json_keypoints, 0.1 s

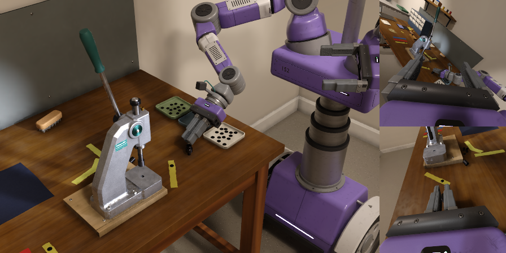R 602 -126 62, 86 3 -50, 4 -100 0, 12. L 462 199 361, 61 -79 -7, -72 -58 37, 94. Camera 1369 690 887, -56 -60 -57, -72 69 -2
{"right": {"points": [498.6, -129.5, 122.0, 601.7, -109.7, 61.8, 602.9, -141.5, 61.8]}, "left": {"points": [388.9, 294.3, 369.7, 420.3, 165.8, 382.4, 502.7, 232.4, 340.3]}}

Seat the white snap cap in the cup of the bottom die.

{"right": {"points": [498.4, -128.9, 117.5, 601.6, -109.5, 57.3, 602.8, -140.5, 57.3]}, "left": {"points": [388.8, 294.1, 369.8, 420.3, 165.7, 382.5, 502.7, 232.3, 340.4]}}
